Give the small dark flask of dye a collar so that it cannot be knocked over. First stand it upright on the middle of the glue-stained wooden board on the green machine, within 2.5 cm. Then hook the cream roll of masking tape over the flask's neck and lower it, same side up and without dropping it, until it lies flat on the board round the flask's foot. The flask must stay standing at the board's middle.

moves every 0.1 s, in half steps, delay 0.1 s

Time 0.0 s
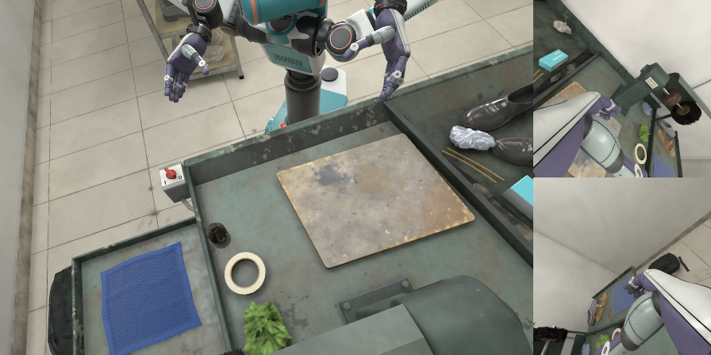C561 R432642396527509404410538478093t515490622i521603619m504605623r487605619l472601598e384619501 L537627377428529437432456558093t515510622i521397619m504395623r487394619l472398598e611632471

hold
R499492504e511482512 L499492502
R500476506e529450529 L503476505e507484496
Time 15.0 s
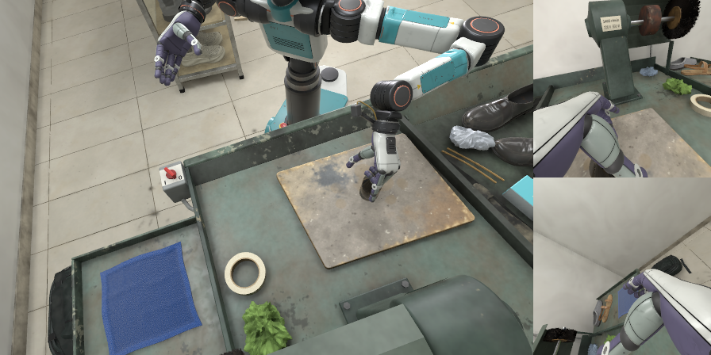C561 R432627396527510404410538478093t515490622i521603619m504605623r487605619l472601598e398593510 L538690347453585478464504593066t515510622i516396618m506460594r491467584l480466577e618659431

L480504490498502499500t500495500i500505502
L460508480t500491500i500508502m500501498
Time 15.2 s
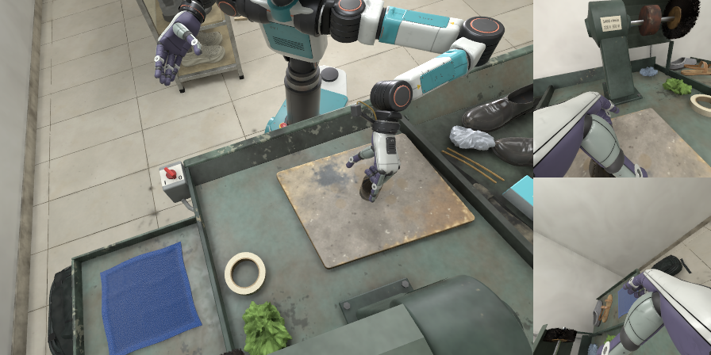C561 R432627396527509404410538478093t515490622i521603619m504605623r487605619l472601598e398593510 L537690347453585478464505593064t515509622i516397619m506463588r491468581l481467572e617659428

L438514470498504499500t500490500i500509503
L421518463496506499500t500489500i500510502
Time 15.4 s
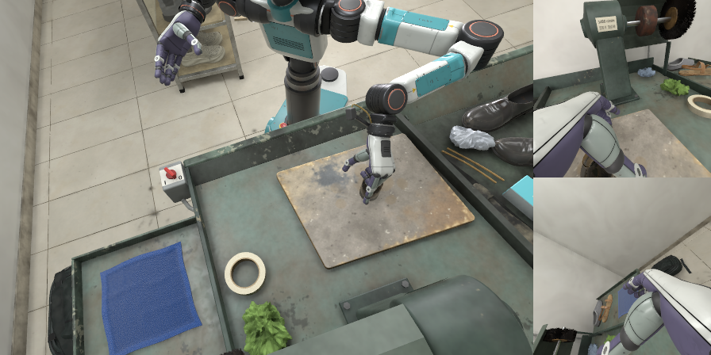C561 R432627396527509404410538478093t515490622i521603619m504605623r487605619l472601598e398593510 L533691345453585478465505594058t515505622i516401620m506463587r491469579l482468571e616659426

L412520460495506496500t500489500
L408520457495506496500t500489500i500507501e436504419
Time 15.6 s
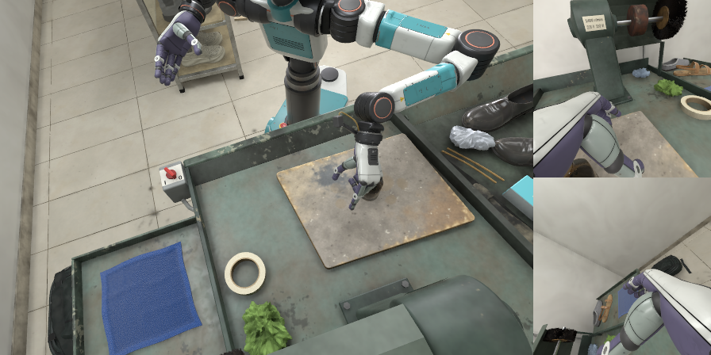C561 R432627396527510404410538478093t515490622i521603619m504605623r487605619l472601598e398593510 L525693341453585478468506594049t515499622i516407621m506463587r491469579l482468571e611660417

L406520457494506498500t500491500i500507501e430502424
L406518457494506498500t500493500i500509501
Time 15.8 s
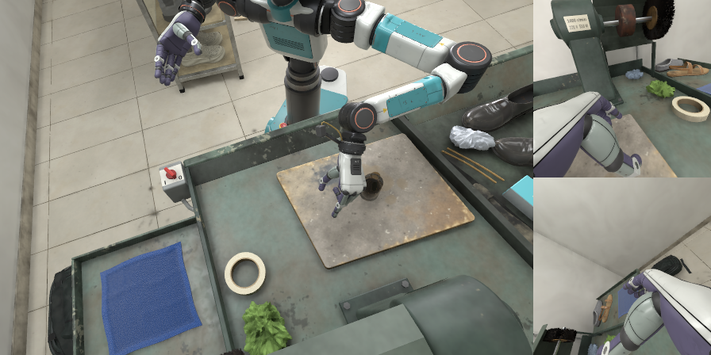C561 R432627396527509404410538478093t515490622i521603619m504605623r487605619l472601598e398593510 L514696336453586478470508595040t515492622i516411622m506463587r491469579l482468571e603660408

L406520457494506498500t500495500i500511501
L406520457494508498500t500496500
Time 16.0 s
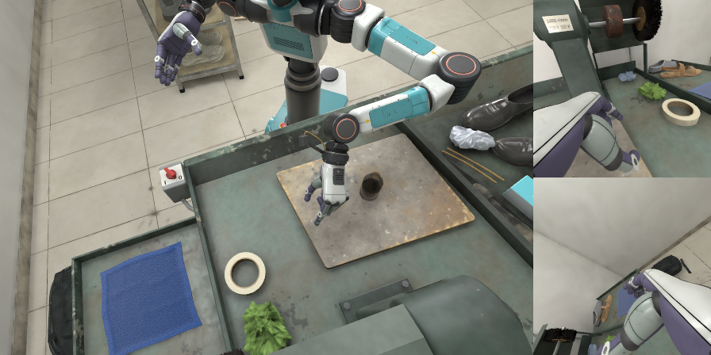C561 R432627396527510404410538478093t515490622i521603619m504605623r487605619l472601598e398593510 L501699330454586477473511596031t515487622i516418623m506464587r491469579l482468571e590662396

L406520457494508498500t500496500i499504500
L406520457494506498500t500495500i499500500e413508454
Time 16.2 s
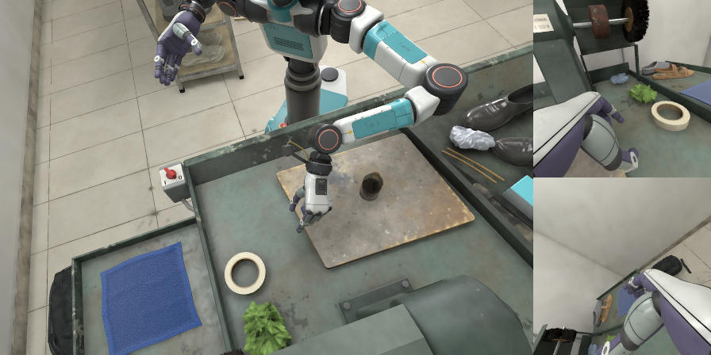C561 R432627396527509404410538478093t515490622i521603619m504605623r487605619l472601598e398593510 L490701325454586477476513596026t515484622i516423623m506464587r491469579l482468571e581664390

L406520457494506498500t500495500i500502500
L409518455494506498500t500500499i500503500
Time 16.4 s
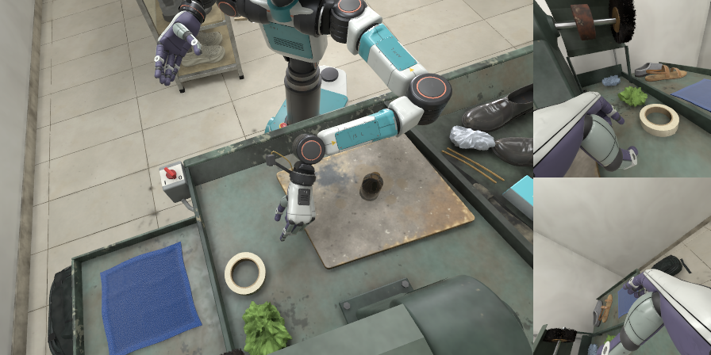C561 R432627396527509404410538478093t515490622i521603619m504605623r487605619l472601598e398593510 L482703321454586477478514597024t515482622i515424623m506464587r491469579l482468571e576664388

L416522459496506499500t500499500
L425516464496506499500i500503500r500500499
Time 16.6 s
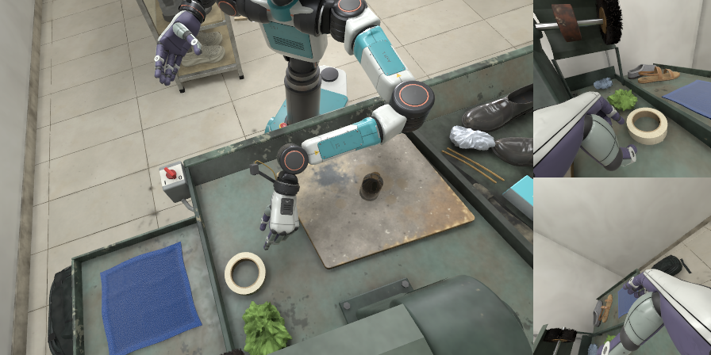C561 R432627396527509404410538478093t515490622i521603619m504605623r487605619l472601598e398593510 L472705316454586477481516597021t515480622i515425623m506464587r491469579l482468571e566665384

L443510473496504499500t500498500i500501500e437504486
L462506481e457500492
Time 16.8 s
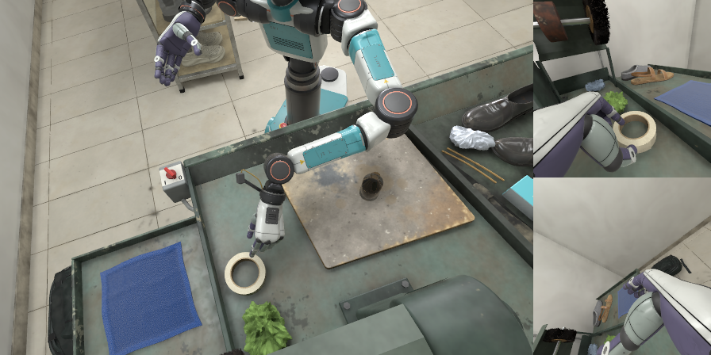C561 R432627396527510404410538478093t515490622i521603619m504605623r487605619l472601598e398593510 L463707312454586477483517597020t515480622i515426623m506464587r491469579l482468571e557667382

L482502491498500499500
hold
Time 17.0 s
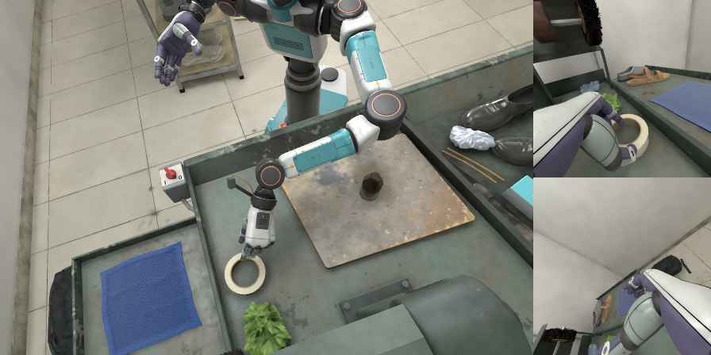C561 R432627396527510404410538478093t515490622i521603619m504605623r487605619l472601598e398593510 L458708309454586476484518597019t515479622i515427623m506464587r491469579l481468571e550667381

hold
hold
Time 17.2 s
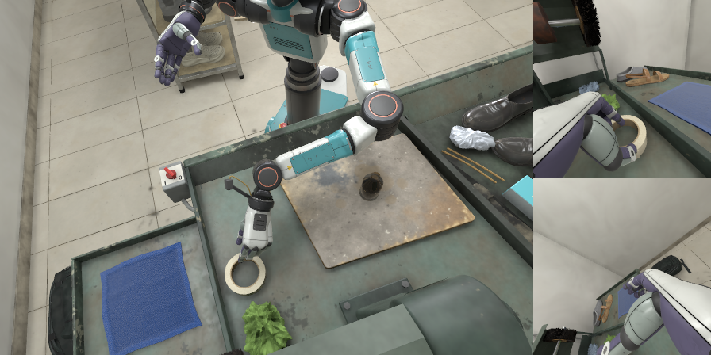C561 R432627396527509404410538478093t515490622i521603619m504605623r487605619l472601598e398593510 L458708309454586476484519597019t515479622i515427623m506464587r491469579l481468571e550667381

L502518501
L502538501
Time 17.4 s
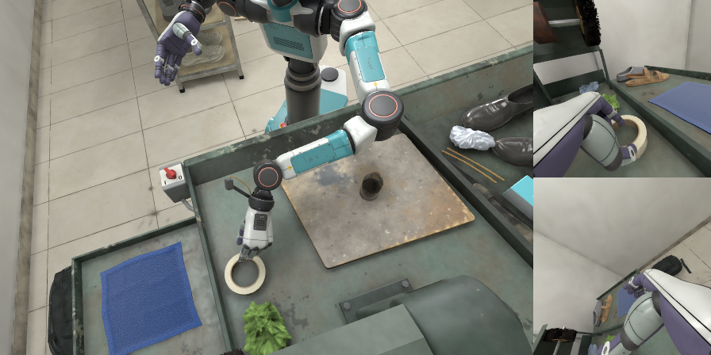C561 R432627396527509404410538478093t515490622i521603619m504605623r487605619l472601598e398593510 L458710309454586476484519597019t515479622i515427623m506464587r491469579l481468571e551668381

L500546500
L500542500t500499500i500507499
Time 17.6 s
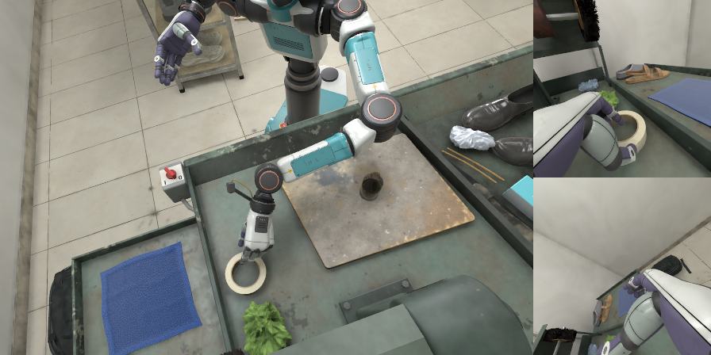C561 R432627396527510404410538478093t515490622i521603619m504605623r487605619l472601598e398593510 L458714309454586476484518597019t515479622i515427623m506464587r491469579l481468571e550669381

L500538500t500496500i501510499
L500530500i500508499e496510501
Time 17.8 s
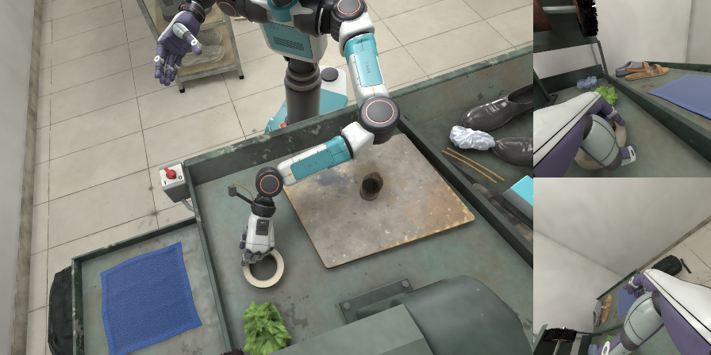C561 R432627396527510404410538478093t515490622i521603619m504605623r487605619l472601598e398593510 L458720309454586476484519597015t515478622i516432623m506464587r491469579l481468571e550673381

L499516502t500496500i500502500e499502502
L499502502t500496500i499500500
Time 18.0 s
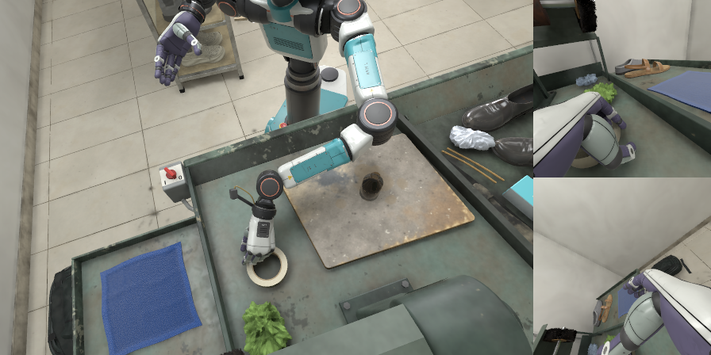C561 R432627396527509404410538478093t515490622i521603619m504605623r487605619l472601598e398593510 L458722309454586476484519597011t515475622i516436622m506464587r491469579l481468571e549674381

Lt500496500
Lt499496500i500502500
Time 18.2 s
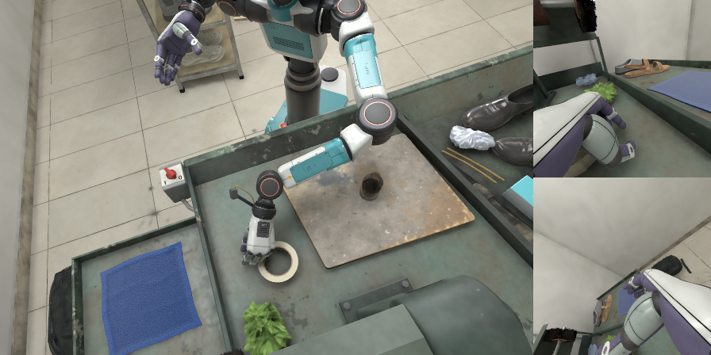C561 R432627396527509404410538478093t515490622i521603619m504605623r487605619l472601598e398593510 L458722309454586476484519597009t515474622i515435623m506464587r491469579l481468571e549674381

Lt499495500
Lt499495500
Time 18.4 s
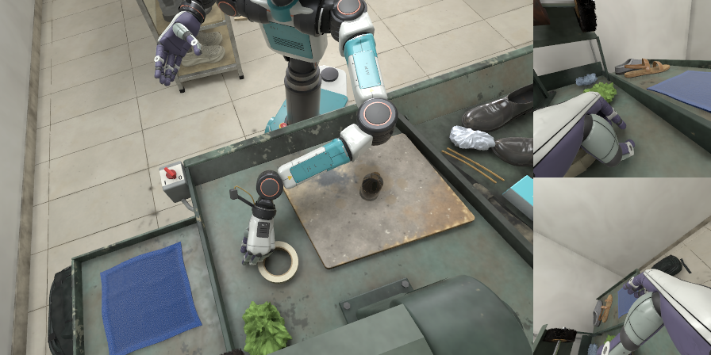C561 R432627396527510404410538478093t515490622i521603619m504605623r487605619l472601598e398593510 L458722309454586476484519597007t515471622i515436622m506464587r491469579l481468571e549674381

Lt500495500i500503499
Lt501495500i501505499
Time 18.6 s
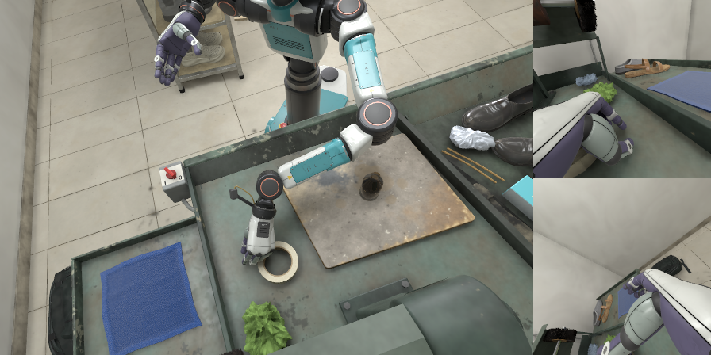C561 R432627396527510404410538478093t515490622i521603619m504605623r487605619l472601598e398593510 L458722309454586476484519597003t515468622i516437622m506464587r491469579l481468571e549674381

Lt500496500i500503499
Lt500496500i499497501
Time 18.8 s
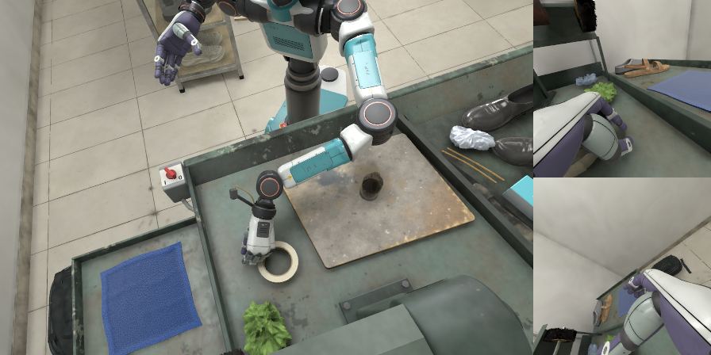C561 R432627396527510404410538478093t515490622i521603619m504605623r487605619l472601598e398593510 L458722309454586476484519597000t515466622i516440622m506464587r491469579l481468571e549674381

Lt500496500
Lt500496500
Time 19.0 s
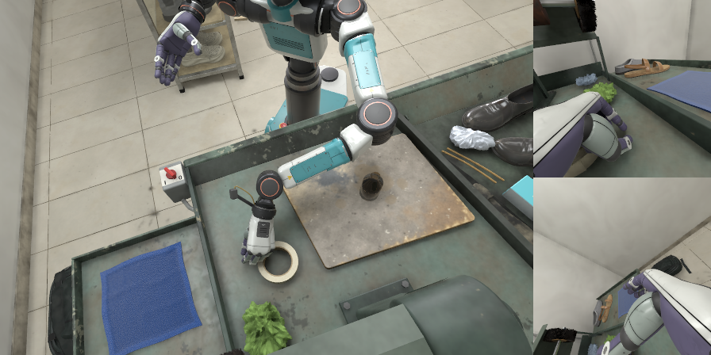C561 R432627396527510404410538478093t515490622i521603619m504605623r487605619l472601598e398593510 L458722309454586476484519597000t515463622i516438622m506464587r491469579l481468571e549674381

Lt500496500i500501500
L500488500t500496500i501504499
